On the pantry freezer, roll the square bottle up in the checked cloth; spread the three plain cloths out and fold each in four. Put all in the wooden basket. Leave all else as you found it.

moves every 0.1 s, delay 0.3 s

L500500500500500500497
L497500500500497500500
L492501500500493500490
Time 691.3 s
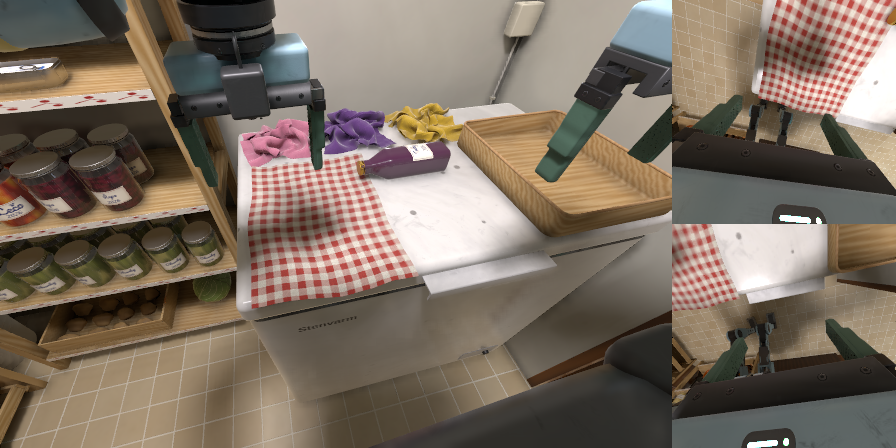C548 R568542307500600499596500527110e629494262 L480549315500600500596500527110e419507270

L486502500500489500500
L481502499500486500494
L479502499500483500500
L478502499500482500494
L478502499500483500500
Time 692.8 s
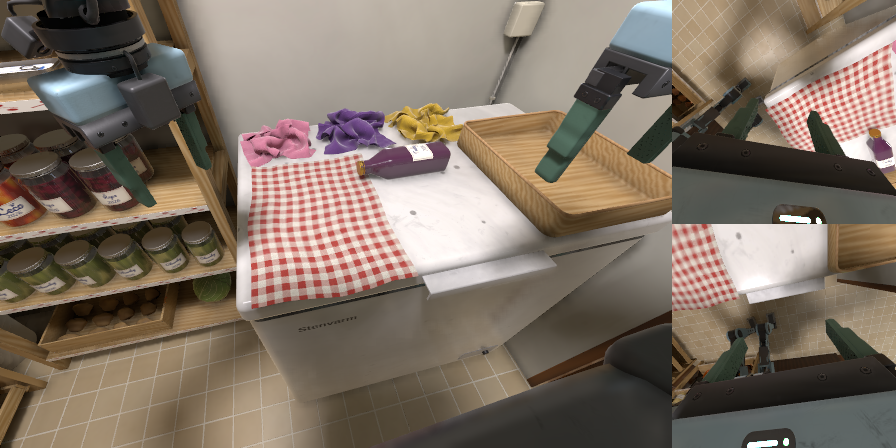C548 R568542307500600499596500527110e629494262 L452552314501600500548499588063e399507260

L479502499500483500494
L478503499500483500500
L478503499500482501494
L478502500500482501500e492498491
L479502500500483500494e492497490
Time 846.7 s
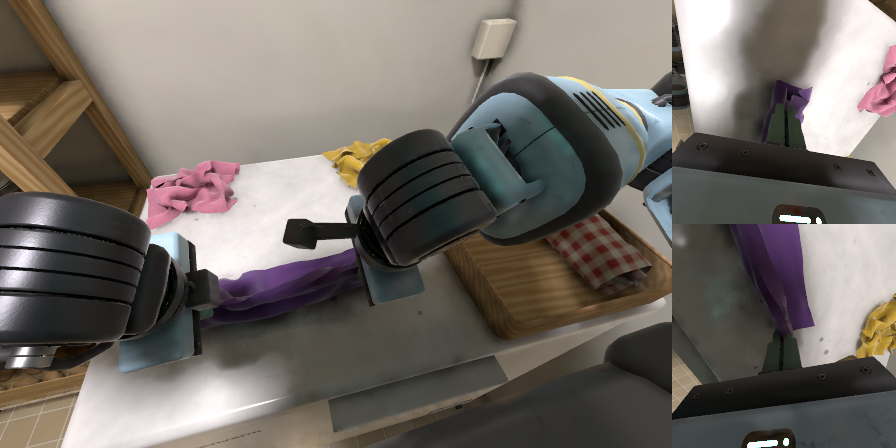C548 R510583302490593535475464590002e587535313 L458583288491594534475465590002e390514255

R502514491498500500500 L502514491497500499500
R502512493498500500500 L501511493
R502508495 L501508495499500500500
R501504498 L501505498499500500500
hold
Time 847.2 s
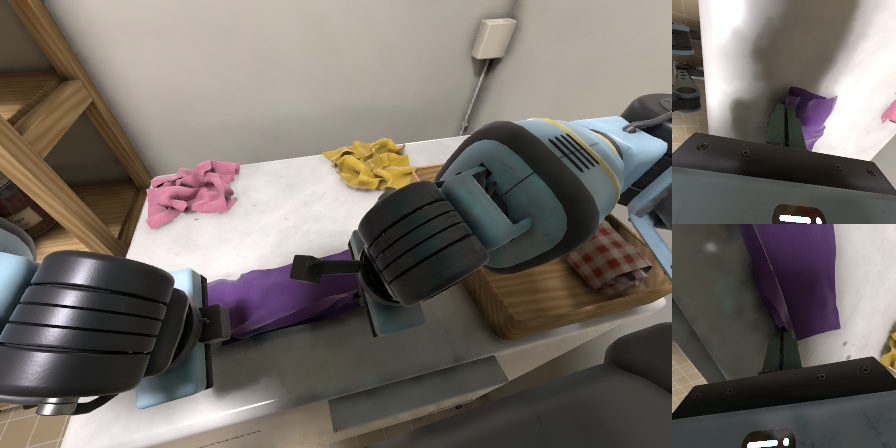C548 R512592296492595529474469592002e587540313 L460592282492595529474470592002e391518258

hold
hold
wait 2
R500500498498500499510 L500499497498500499510
R501500495495500499524 L501499494496500499524
R502499492494500499500 L502498492495500499500
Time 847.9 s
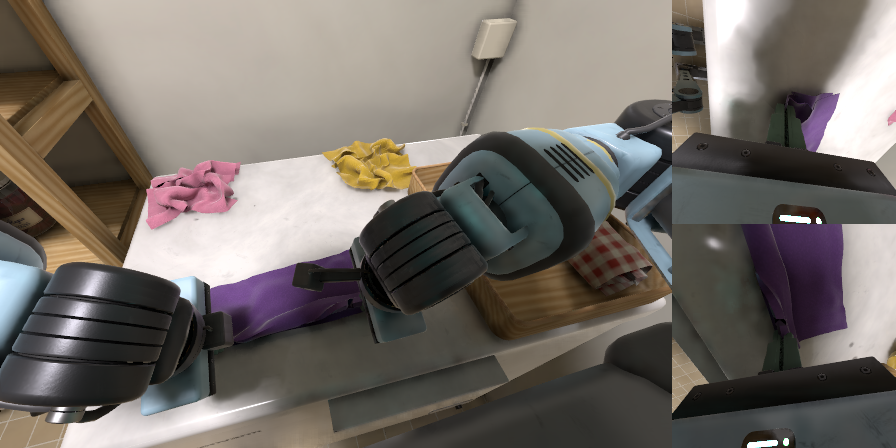C548 R512594295492595529474470592002e587542313 L461594281492596528474471592002e391520259

R503498490493500498519 L503498490494500498514
R502497489493500498500 L503497489494500498500
R502497490494500498505 L503497489494500498506
R502496491494500499500 L503496491494500498500
R502493493495500499500 L502494494495500499500
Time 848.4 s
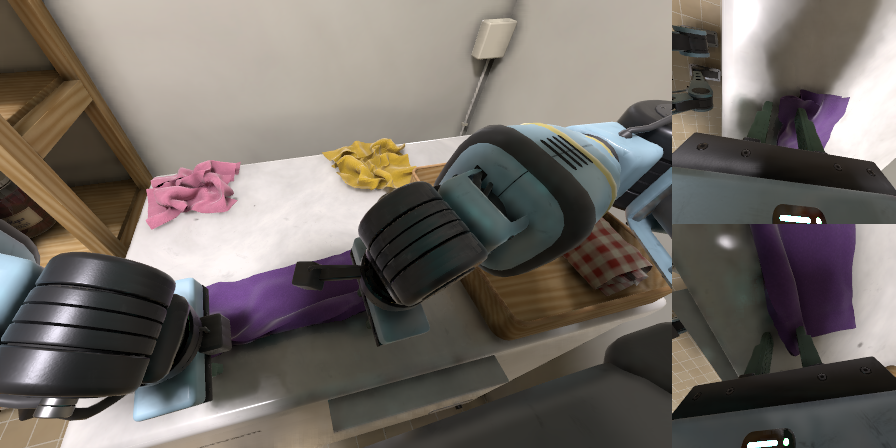C548 R513593292494598520474479594038e587542313 L461593278494598521474478594037e390520258

R501491496497500499500e499493500 L501492496496500499500
R500491497498500499500e501491501 L500491497
R500491498 L500490498499500500500
R501490498498500500503 L500490498499500500503e501491497
R501491499 L500491499498500500500
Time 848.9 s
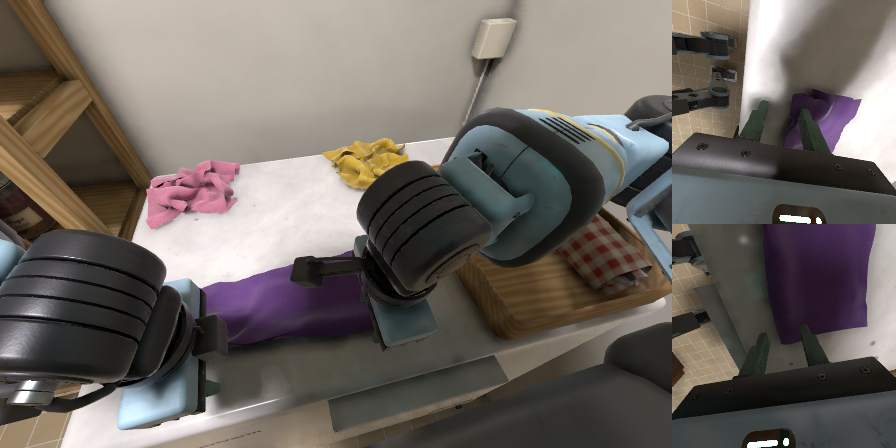C548 R514590288497599511473488596043e587540313 L463590273497599511473488596043e390519257

R500492500 L499492500
R500494500499500499500 L499494500
R500495500 L500496499
L500498499
L500499500
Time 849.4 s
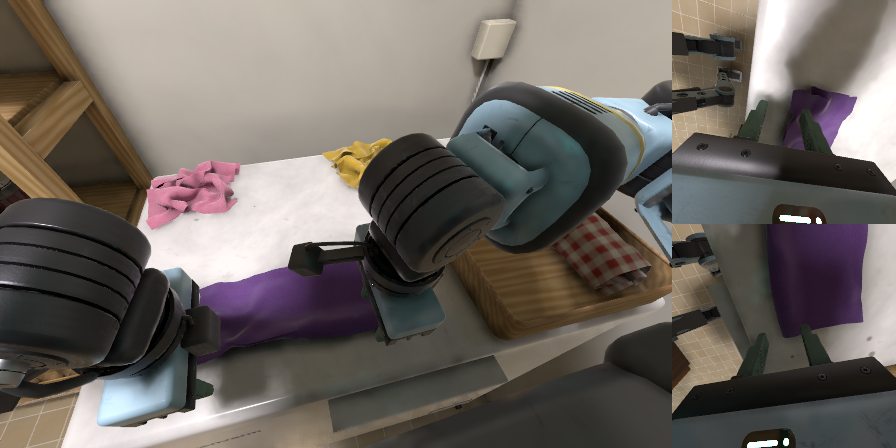C548 R514586287497600509473491596046e587537313 L463586272498600509473491596046e389516256

hold
hold
R498498500500504500500 L498498500499500499500
R497495501499509500503 L495496500
R495492502498513501500 L492494501498500500500
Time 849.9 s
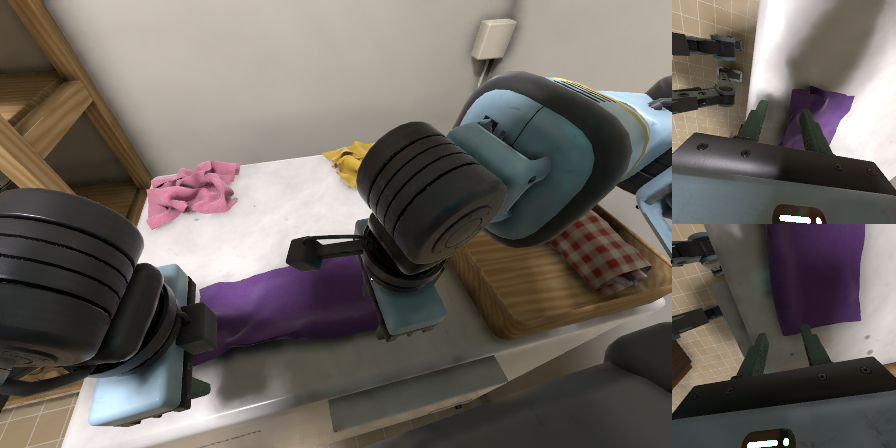C548 R515584287498600508473492596046e587536313 L462584272497600509473491596046e389516255

R493491502498516501503 L490493501498500500500
R493491502498517500500 L488492502498500499500
R492490503498517500500 L487492502498500499500
R491491503498517500500 L487492502498500500500
R491492503498517500503 L488493502498500500500
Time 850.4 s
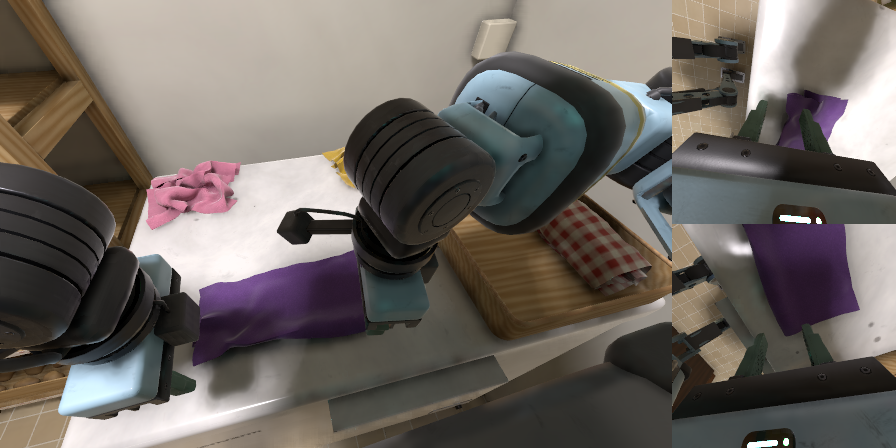C548 R512581288499600506492494599049e585535314 L459582273498600506473493596046e386516252

R492493503498518500500 L487493503498500500500
R491493504498518501500 L486493503498500500500
R490494504498517501500 L485493502498500499500
R490495503498517500500e493492501 L485493502
R489496503499517500500 L485493503499500500500e493498488
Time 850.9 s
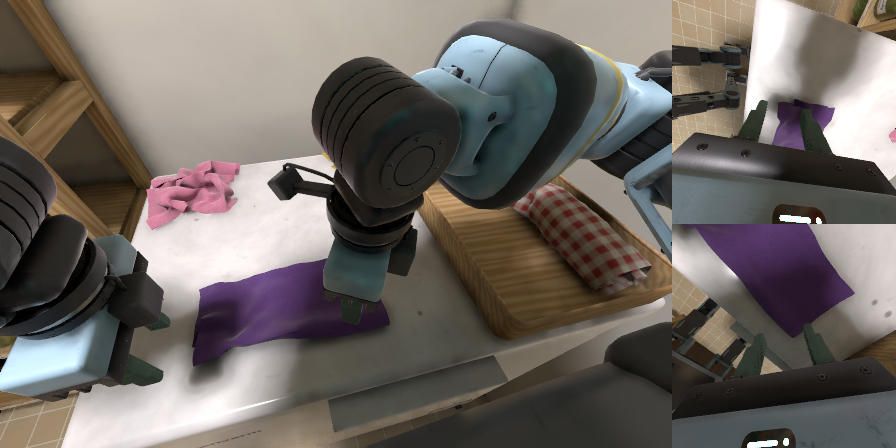C548 R507576289500600502528498596052e580532314 L451577274500600502473498596046e381516246

R489496503499517500500 L484493503499499500500
R489497504499517500500 L483494503
R488498504500517500500 L483495504
R487497504500517500500 L482494505
R486497504500517500500 L482494505
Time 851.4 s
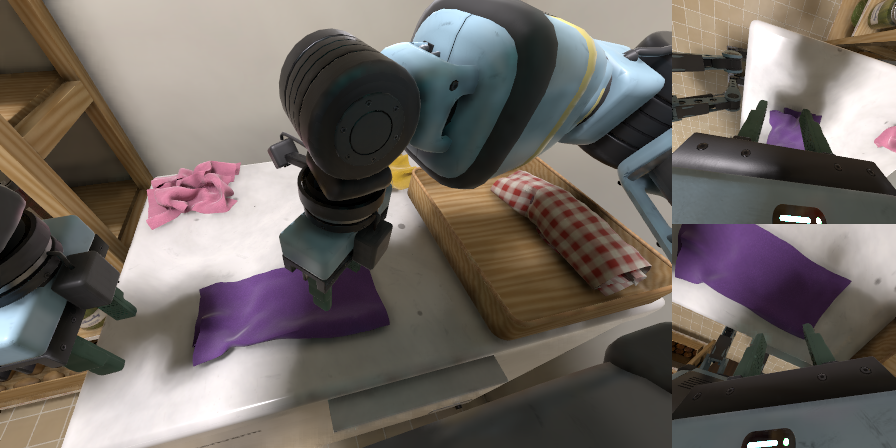C548 R502574291500600500555500583052e576528314 L444573275501600500473500596046e376517239

R486498504500517500500 L481494505
R486498505500517500500 L480494505
R485498505500517500500 L480495505
R485499504500517500500 L480495505
R486499504500516500500 L481495505
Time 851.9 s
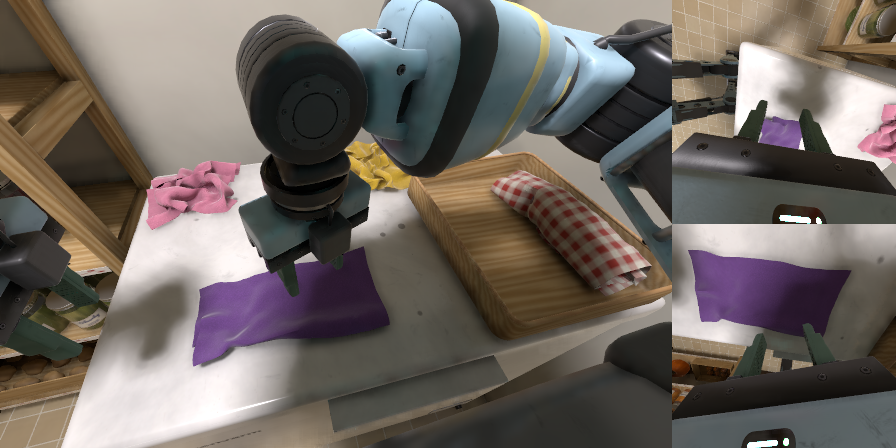C548 R494572293500600500581500558052e569526315 L433570278501600500473501596046e372519232

R487499503500514501500 L483496505e497499491
R490500503500511501500 L487497504
R493500502500508500500 L490498502
L495499501
R499500500
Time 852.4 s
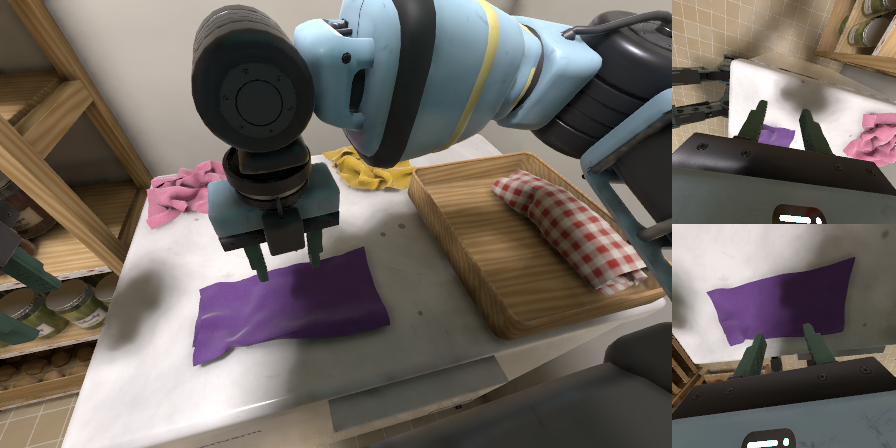C548 R486572295500600500595500532052e562524314 L422567280501600500473500596046e369520226

R500500500
hold
hold
R500506500
R500514501
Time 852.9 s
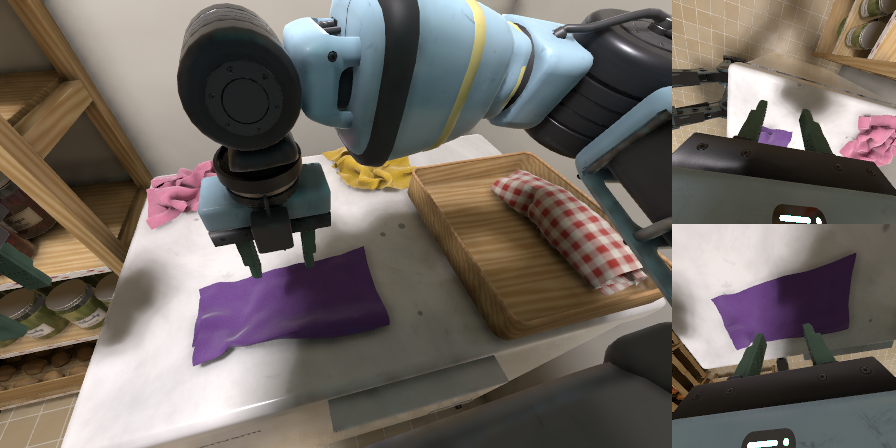C548 R485572296500600500596500527052e560524314 L421567281501600500473500596046e368520225

R500521501499499500500e502509502
R500525501e501509502
R499527501e500514502
R500527501500499500500e499517502
R500525500e499512501
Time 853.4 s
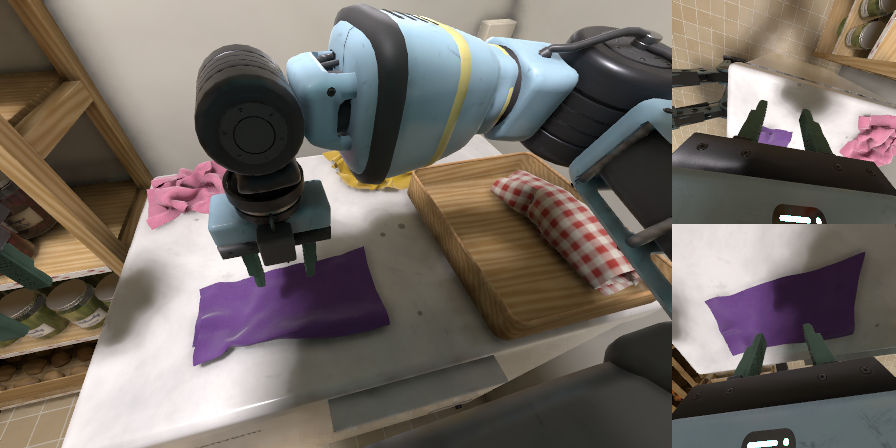C548 R485577296500600500596500527052e561527315 L421567281501600500473500596046e368520225

R500522500e500510501
R500517500
R500512500
R500505500
hold
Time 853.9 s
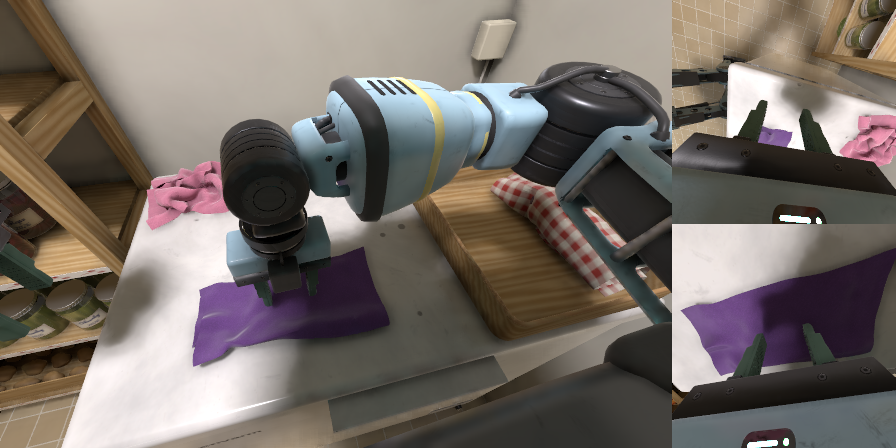C548 R485591297500600499596500529052e560534315 L421567281501600500473500596046e368520225

R500500500
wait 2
R500502500
R500504500
R500504500
R500504500
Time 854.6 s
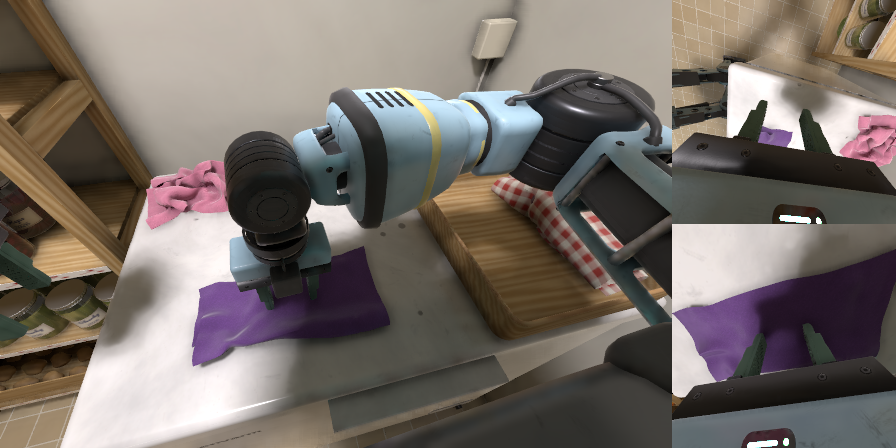C548 R485594296500600499596500529052e560536315 L421567281501600500473500596046e368520225

R500504500
R500504500
R500504500
R500505500
hold
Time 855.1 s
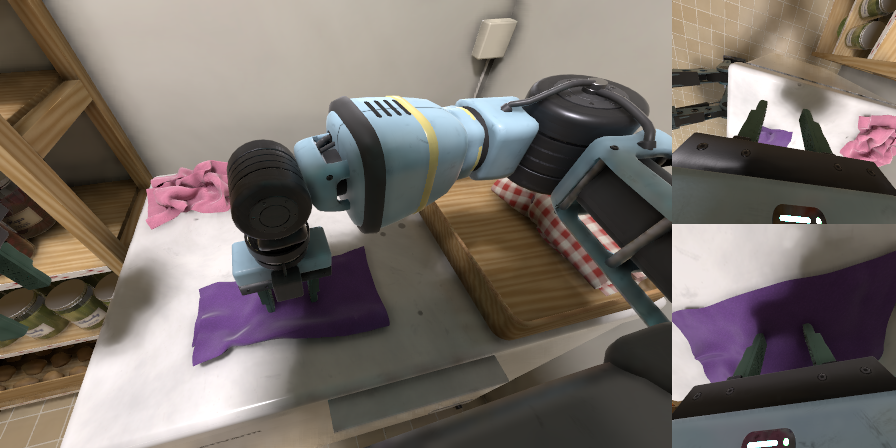C548 R485596296500600499596500529052e560537316 L421567281501600500473500596046e368520225

R500505500500500500497
hold
R500504499
hold
R499504500499500501496
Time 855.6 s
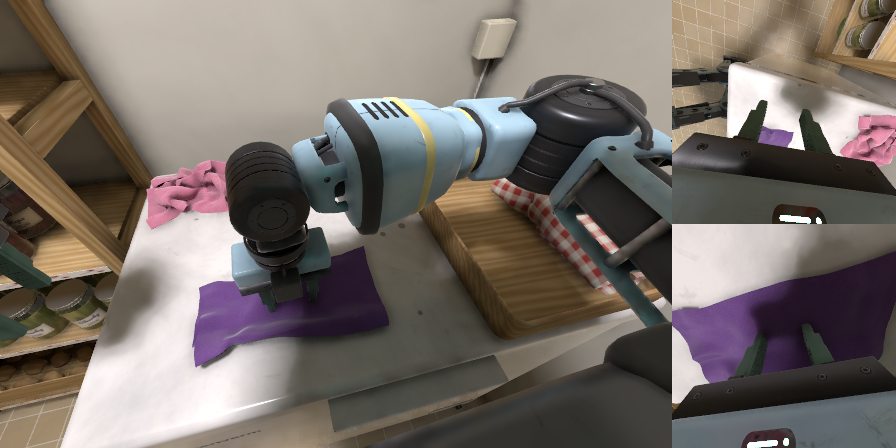C548 R485596297501600500596499529050e560537316 L421567281501600500473500596046e368520225

hold
R500504499499500501496
hold
R499504499499500501496
hold
R499504499500500501495
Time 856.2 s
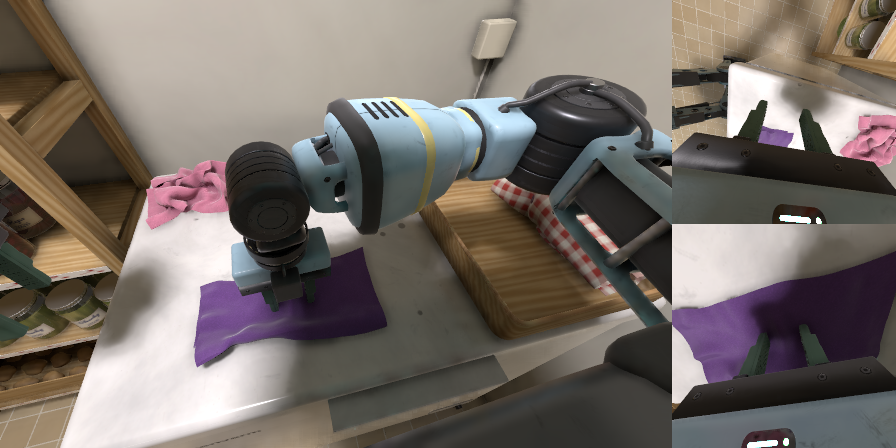C548 R485596297501600500596499529042e560537316 L421567281501600500473500596046e368520225

hold
R500504500499500500496
hold
R499504499499500501496
hold
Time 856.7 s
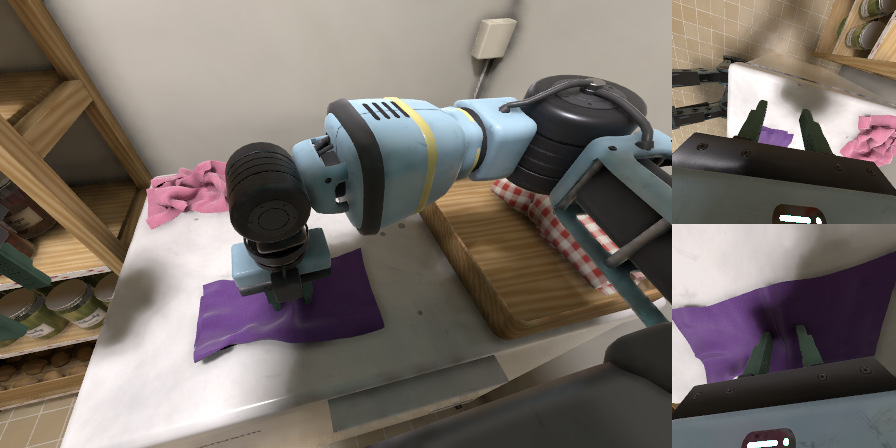C548 R485596297500600501596500529034e560537316 L421567281501600500473500596046e368520225

R500505500500500501495
hold
R500504500499500500496
hold
R499504499499500501496
